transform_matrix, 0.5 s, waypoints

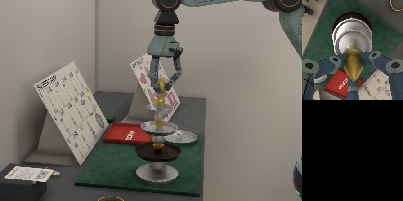R 521 160 299, 1 1 -100, 100 5 1, 22, tips 0 -18 147, 18 9 147, -15 10 146. Base. Camera 406 1402 601, 11 -96 -27, -99 -12 4
matrix: -0.047 0.999 0.012 0.521 0.999 0.047 0.006 0.160 0.006 0.013 -1.000 0.299; gripper: 0.022; thumb: 0.000 -0.018 0.147; index: 0.018 0.009 0.147; middle: -0.015 0.010 0.146
base: 0.000 0.000 0.000

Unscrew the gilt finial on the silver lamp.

matrix: -0.943 0.331 0.011 0.522 0.331 0.943 0.002 0.161 -0.010 0.005 -1.000 0.296; gripper: 0.006; thumb: 0.000 0.000 0.139; index: -0.002 -0.006 0.134; middle: 0.004 -0.003 0.134
